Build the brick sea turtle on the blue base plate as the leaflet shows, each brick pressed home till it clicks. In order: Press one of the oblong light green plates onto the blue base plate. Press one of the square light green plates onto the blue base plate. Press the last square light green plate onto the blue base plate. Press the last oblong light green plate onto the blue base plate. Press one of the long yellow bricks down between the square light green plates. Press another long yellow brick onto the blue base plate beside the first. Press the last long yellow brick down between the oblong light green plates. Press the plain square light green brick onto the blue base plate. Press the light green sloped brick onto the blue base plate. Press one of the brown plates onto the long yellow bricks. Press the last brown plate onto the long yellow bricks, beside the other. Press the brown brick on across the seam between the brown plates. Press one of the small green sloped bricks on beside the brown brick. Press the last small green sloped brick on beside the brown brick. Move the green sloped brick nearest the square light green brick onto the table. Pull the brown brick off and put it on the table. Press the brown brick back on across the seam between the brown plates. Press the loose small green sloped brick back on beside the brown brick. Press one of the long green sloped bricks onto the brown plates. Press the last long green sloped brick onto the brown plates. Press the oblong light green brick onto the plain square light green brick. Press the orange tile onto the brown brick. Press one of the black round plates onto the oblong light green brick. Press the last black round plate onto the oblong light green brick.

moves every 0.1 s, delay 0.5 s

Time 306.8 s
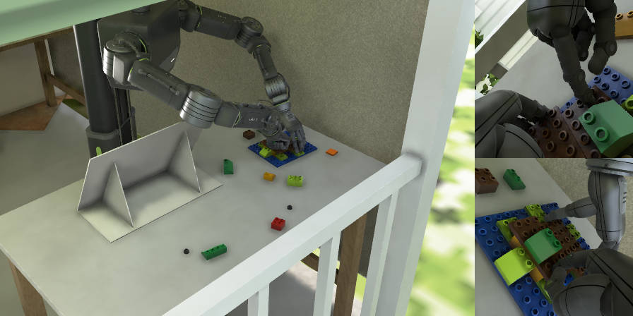C533 R534758650495600493557509582000t528565579i524593602m505534554r492532550l482531546e479679586 L547762674498600503438496579080t512515602i518406602m503408604r490409601l476414587e513691758

L502498501t500502499i500498499m500498499r501499499l500498499
L501494501t500502499i500498499m500497499r501497499l500497498
L501488501t500502498i500497498m500496498r500496498l500497498
L501483501t500496502i500505503m500502502r499502501l500498499
L503481501503500502500t501491503i500507503m500501500
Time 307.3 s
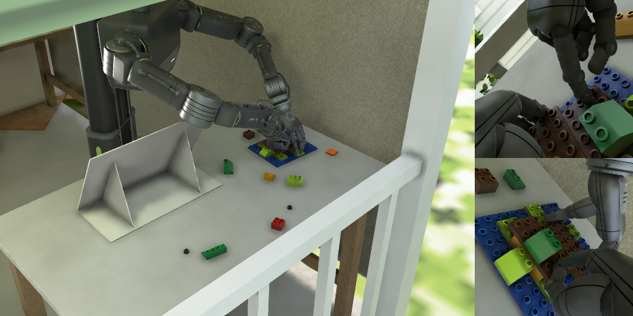C533 R534758650495600493557509582000t528565579i524592602m505534554r492532550l482531546e479679586 L547762674497600503438496579080t512516601i518406602m504409604r489408601l476414587e513691758

L505483502506500505500t501483505i500511504m500504501r500507502l500502501
L505491502508500507500t500495502i500505502m500504502r500504501l500504502
L506498502508500507500t500495501i500508501m500509502r500507501
Lt500496500i500507500m500510501r500506500l500505503
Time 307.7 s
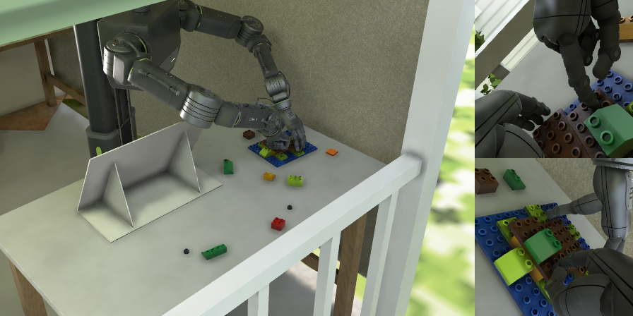C533 R534758650495600493557509582000t528565579i524592602m505534554r492532550l482531546e479679586 L548758674498600503438496579080t512517600i518404601m504405603r490406600l476412586e514689759

Lt500496501i500507501m500501500r500506500l500503502
L501500501501500501500t501477502i500514501m500507500r500504500
Lt500498500i500501500m500501500l500497499
Lt500487500i500505500m500506500l500501500
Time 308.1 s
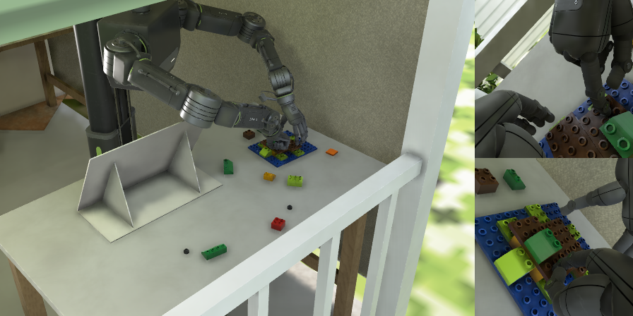C533 R534758650495600493557509582000t528565579i524592602m505534554r492532550l482531546e479679586 L549754674491599511439485578080t513506604i518414605m504411605r489413602l476415587e516685756

Lt499510498i500493499m500501500
hold
hold
hold
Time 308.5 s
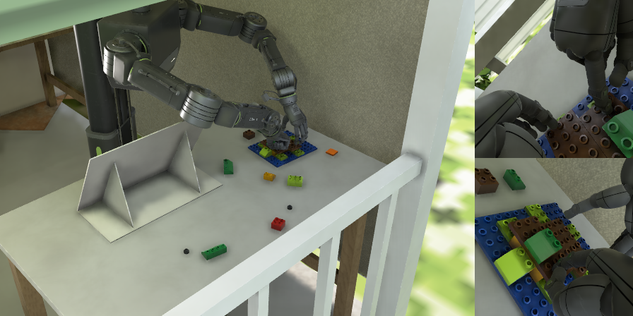C533 R534758650495600493557509582000t528565579i524592602m505534554r492532550l482531546e479679586 L549754674489598514439482577055t513491606i518427606m504419605r490419602l476418589e517685755

hold
L501501502
hold
hold
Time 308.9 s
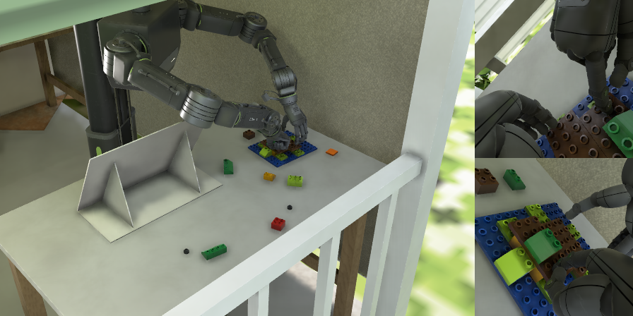C533 R534758650495600493557509582000t528565579i524592602m505534554r492532550l482531546e479679586 L549754674489598514439482577065t512499605i518421605m504420605r490419602l477422590e517685755

L501501501
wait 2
L499502501
L498503501
L498504501
L499505501
L500505501
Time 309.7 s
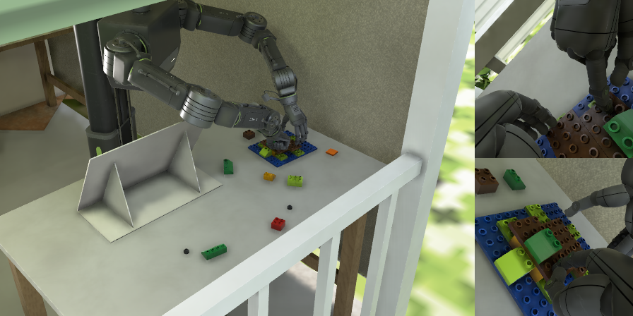C533 R534758650495600493557509582000t528565579i524592602m505534554r492532550l482531546e479679586 L550754675489598514439482577068t512501604i518420605m504420605r490419602l477422590e517685755

L500505502
L500506502500500500500
L500508502m500499501
L500509503m500498501
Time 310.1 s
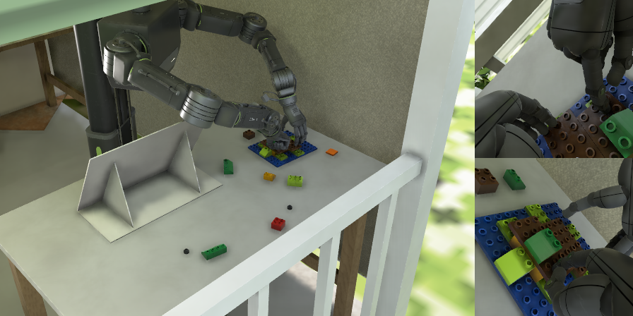C533 R534758650495600493557509582000t528565579i524592602m505534554r492532550l482531546e479679586 L549755674489598514439482577068t512501604i518420605m504420605r490419602l477422590e517686755

Ri503492503 L500510503
L500511503
L499512503m499497502
R497515502 Lm499496503
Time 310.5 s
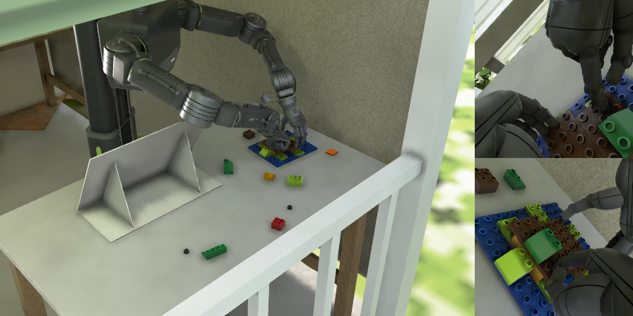C533 R534758650495600493557509582000t528565579i524593602m505534554r492532550l482531546e479679586 L549755674490599513439483578068t512501604i518420605m504421604r490419602l477422590e516686755

Ri504493502 Li500499501m500495503
hold
L500511504i500498500m500494503
R497515501i504492502
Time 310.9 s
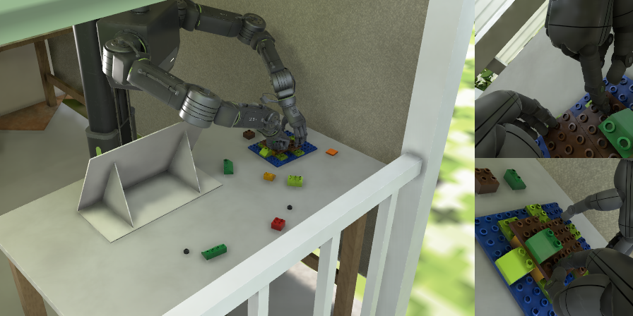C533 R534758650495600493557509582000t528565579i524593602m505534554r492532550l482531546e479679586 L549756674491599512439485578067t512501604i518421605m503422603r490419602l477422590e516687755

Ri504491502 Lm500493503
hold
Lm500492503
R497515502i504490503 L500513503
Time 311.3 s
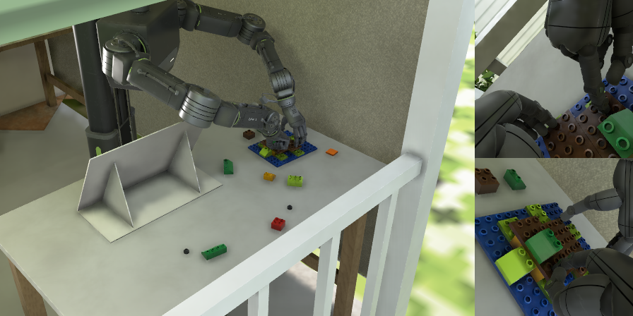C533 R534758650495600493557509582000t528565579i524593602m505534554r492532550l482531546e479679586 L549756674492599511439486578067t512501604i517420606m503422604r490419602l477422590e516687755

L500514504i501499500m500491503
Ri504490503 L500515504
Ri504489503 L499516504m500490503
R497516501 L499517504m500489503
Ri505490504 Lm500488502
L499518504
Ri505490504 L500516503t501500500i499501500m501492501
Ri504489503 L500514504t502490502i499504501m500500499e501501495
Ri504490503 Lt503487502i500504501m500504499
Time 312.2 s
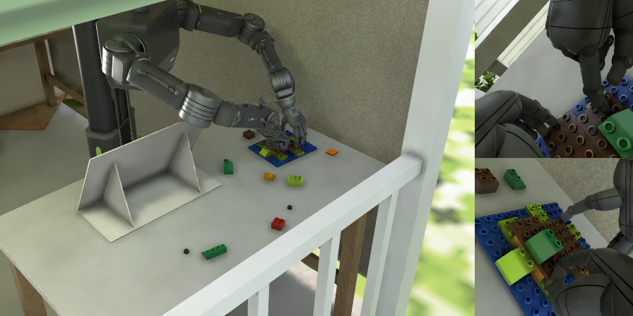C533 R534758650495600493557509582000t528565579i523593601m505534554r492532550l482531546e479679587 L549756674493599511439487578068t512501604i518419606m503423605r490419602l477421590e516687755

Lt503486502i500505501m500505499
Ri504489503 L500515504t503487501i500506501m500504500
Ri504488503 Lt503492501i500504501m500502500r500501500l500499500
hold
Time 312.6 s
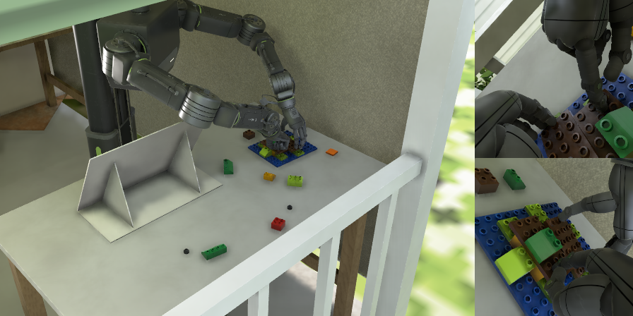C533 R534758650495600493557508582000t528565579i524593602m505534554r492532550l482531546e478679586 L549757674491599512439485578076t510504604i518419605m503410607r490419602l477421590e516687755

Lt504490501i500505501m500503500r500502500
Ri504488503
hold
Ri504487503 L500514504
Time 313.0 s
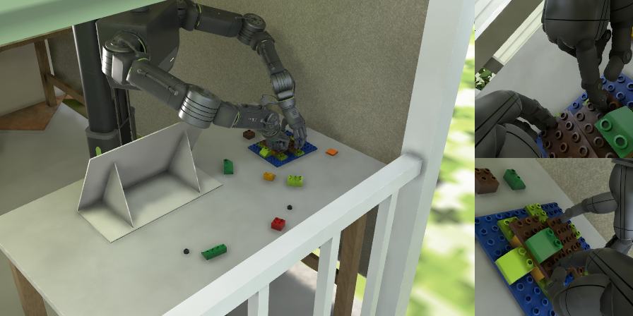C533 R534758650495600493557508582000t528565579i524593602m505534554r492532550l482531546e479679586 L549757674491599512439485578072t509501604i517419605m504413606r490420602l477420590e516687754

L500512504l500501500
Ri504487504 L500509504
Ri504487504 L500506503t503491501
Ri504486504 L500504503i500504501
Ri504487504 L501501503
L501499502i500505501
L501497502
L501496501t502493500
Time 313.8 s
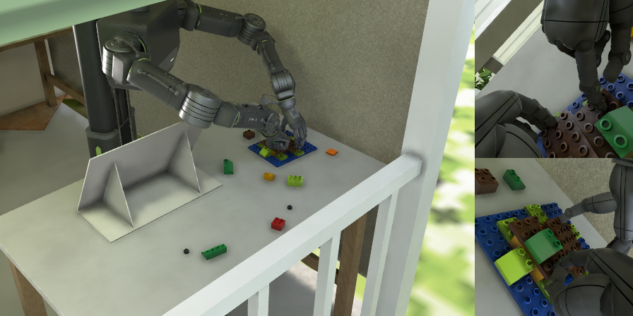C533 R534758650495600493557508582000t528565579i524593601m505534554r492532550l482531546e479679586 L549757674490599512439485578071t510500604i517419605m504413605r490421602l477421590e516687754

R495515501i502487503 L500494501t502492500i500505500
L501493500i500502500l501501501
Ri502488503 L501493500t501502500i500495499m500496499r500495499l500497499
Lt500518497i500483496m500489496r500485496l500487493
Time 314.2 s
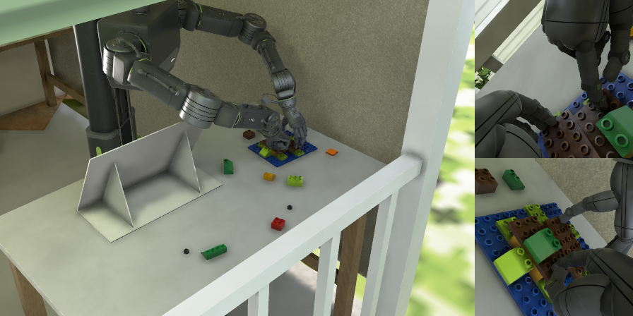C533 R534758650495600494557508582000t528565579i525592602m505534554r492532550l482531546e478679586 L549757675489599513439483578067t511497605i518420605m504415605r490421602l477421590e516686755

L500499501498500498500t498527493i500477492m500485493r500481495l500485490
L500501501495500496500t498524492m500487494r500484495
L498504501493500495500t498514494i500490495r500491496
L496507500492500494500t502506497m500497499r500496498
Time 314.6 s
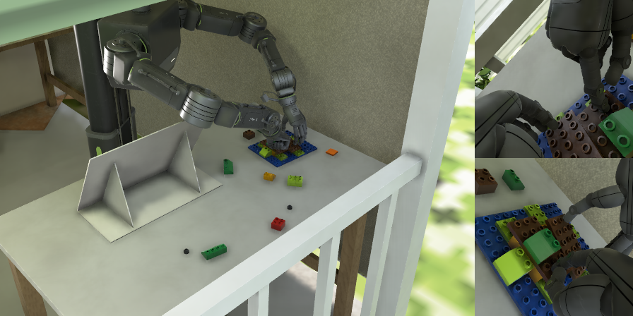C533 R534758650495600493557508582000t528565579i525592602m505534554r492532550l482531546e478679586 L549754675489598514439483577060t513492605i518423606m504415605r490421602l477420590e517685755

Ri501488504 L494509500492500494500
L494508500493500495500
L496505500495500497500l499497498
Ri502489503
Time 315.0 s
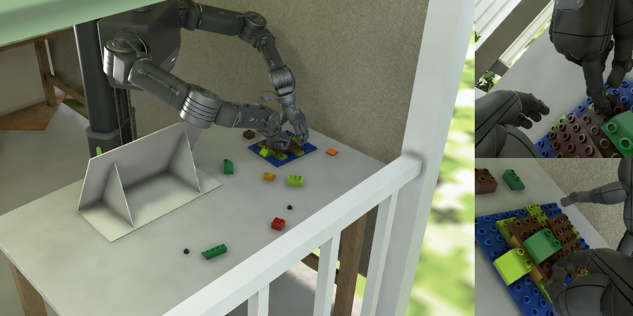C533 R534758650495600493557509582000t528565579i525592602m505534554r492532550l482531546e479679586 L549754675493599509439488578080t510520598i518401598m504400599r489401596l478408583e516686757

Ri502490503 Ll499497497
Ll499496497
hold
hold
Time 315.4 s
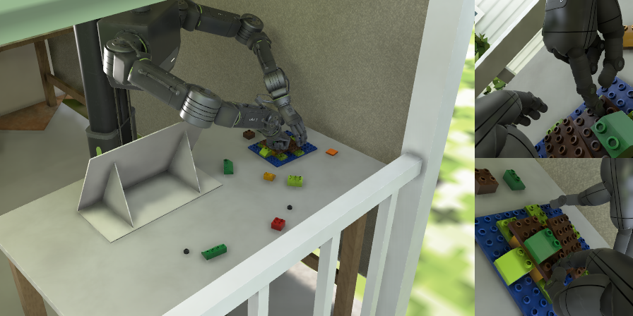C533 R534758650495600493557509582000t528565579i524592602m505534554r492532550l482531546e478679586 L547756674499600501438499579080t513521597i518400597m504399599r489399596l477407582e513689761

L503498499
L505496497
L509496492
L513498488
Ri501490502 L511501489e505499487
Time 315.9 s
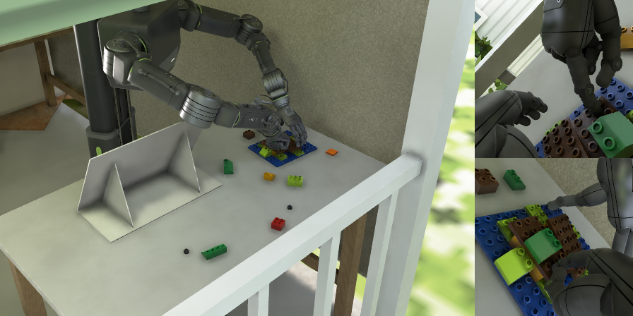C533 R534758650495600493557508582000t528565579i525593602m505534554r492532550l482531546e478679586 L547757674500600500438500579080t513521597i518400597m504399599r489399596l476403579e513689761

L507504495e503499492
Ri501489502 L502506499e501501496
L500507501e499503499
L500508502e499504499
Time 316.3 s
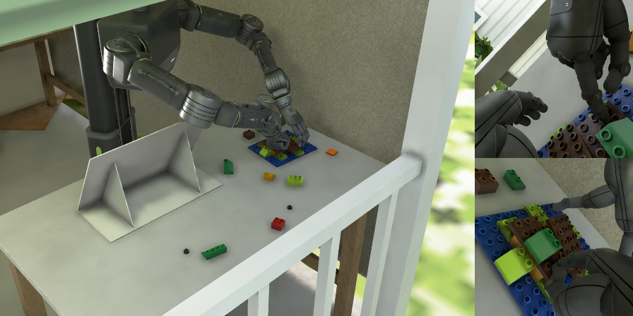C533 R534758650495600493557509582000t528565579i525593602m505534554r492532550l482531546e478679586 L549755671499600500438500579080t513521597i518400597m504399599r489399596l476403578e514689758

Ri502490503 L500507502e499503500
L500505502e499502500
Ri502491504 Le499501501
L499499502
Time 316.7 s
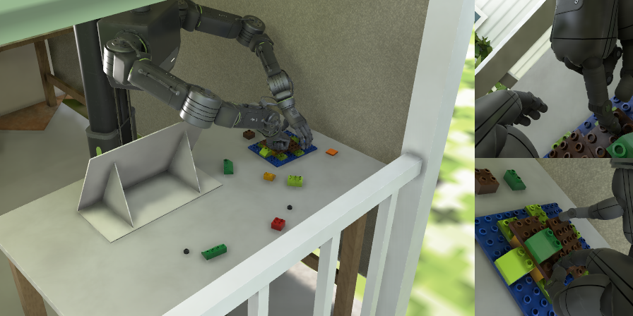C533 R534758650495600493557509582000t528565579i524593601m505534554r492532550l482531546e479679586 L551757670500600500438500579080t513522597i518400597m504399599r489399596l476403578e515689756

Ri501490504 L497497503
Ri501488504 L494497507
Ri501487504 L490498511
L491501511
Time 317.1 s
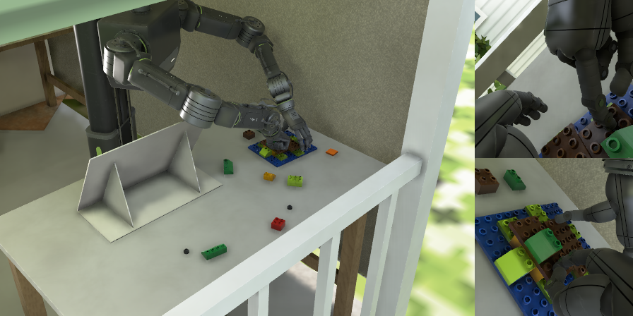C533 R534758650495600493557509582000t528565579i524593601m505534554r492532550l482531546e479679586 L551758670500600500438499579080t513522597i518400597m504399599r489399596l476403578e515690756

L494503508499500500500
hold
hold
hold
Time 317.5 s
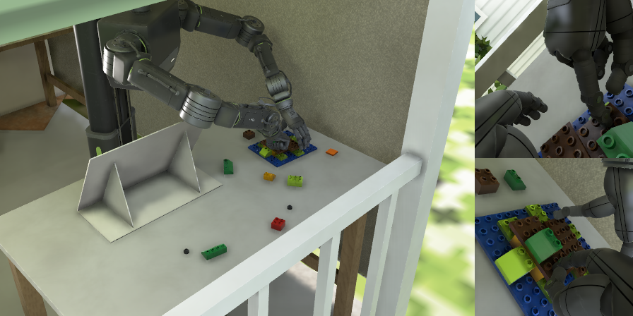C533 R534758650495600493557508582000t528565579i524593602m505534554r492532550l482531546e478679586 L548757672500600500438500579080t513522597i518400597m504399599r489399596l476403578e514689758

L501504501502500501500
L501506501504500503500
L501509501504500503500
L501509500503500502500
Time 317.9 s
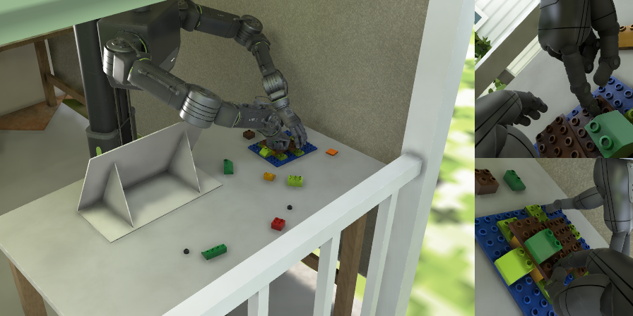C533 R534758650495600493557508582000t528565579i524592602m505534554r492532550l482531546e478679586 L547758673500600500438500579080t513522597i518400597m504399599r489399596l476403578e513690761

Ri501487503 L501507501
hold
hold
Lt500498502i500503502m500503502r500503502l500503502
Ri501487504 Lt500495503i500505503m500505503r500505503l500505504
